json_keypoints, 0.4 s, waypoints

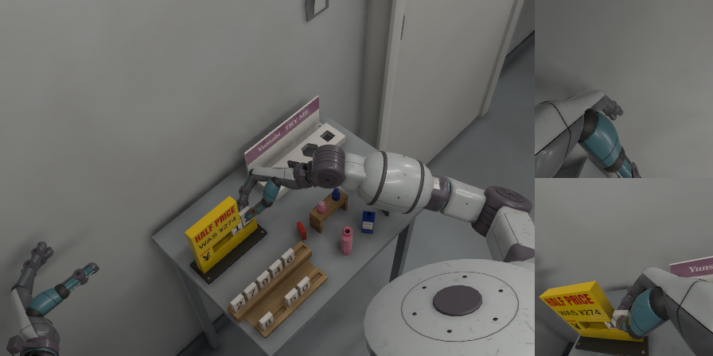R 748 -34 105, -7 77 -63, 100 7 -3, 6, tips 22 45 153, 29 71 155, 6 72 154. L 721 392 373, 44 -90 0, -88 -43 22, 119, tips 21 13 152, 30 -130 154, 6 -130 154. Camera 3 323 1346, 51 -30 -80, -59 -80 -8
{"right": {"points": [756.0, -126.3, 180.5, 734.6, -34.6, 104.9, 760.4, -32.9, 104.1], "thumb": [21.9, 44.8, 153.0], "index": [28.7, 70.6, 155.2], "middle": [6.0, 71.5, 153.9]}, "left": {"points": [668.3, 500.0, 373.6, 660.0, 362.4, 388.8, 781.7, 421.9, 357.9], "thumb": [21.4, 13.5, 151.9], "index": [29.9, -129.6, 153.6], "middle": [5.8, -130.1, 154.5]}}

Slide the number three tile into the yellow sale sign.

{"right": {"points": [756.0, -126.8, 181.1, 737.6, -34.9, 105.6, 757.5, -33.6, 105.0], "thumb": [24.8, 73.8, 141.6], "index": [28.6, 48.5, 145.6], "middle": [6.5, 62.3, 149.5]}, "left": {"points": [668.1, 500.0, 373.7, 659.8, 362.4, 388.9, 781.6, 421.9, 358.1]}}
